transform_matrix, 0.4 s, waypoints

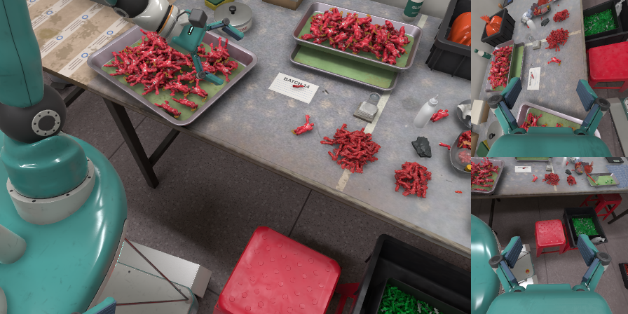R 397 -45 1048, 30 75 -58, 95 -29 11, 96. L 317 488 992, 77 18 -61, -13 -89 -44, 96. Camera 534 -50 1501, -21 51 -84, 94 33 -4
right matrix: 0.082 0.951 0.298 0.397 0.590 -0.287 0.754 -0.045 0.803 0.114 -0.585 1.048; gripper: 0.096
left matrix: 0.619 -0.134 0.774 0.317 -0.419 -0.890 0.181 0.488 0.665 -0.436 -0.607 0.992; gripper: 0.096

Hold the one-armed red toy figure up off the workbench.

right matrix: 0.129 0.966 0.223 0.397 0.572 -0.256 0.779 -0.029 0.810 0.027 -0.585 1.043; gripper: 0.056
left matrix: 0.647 -0.130 0.751 0.328 -0.359 -0.921 0.150 0.490 0.673 -0.367 -0.643 0.982; gripper: 0.056
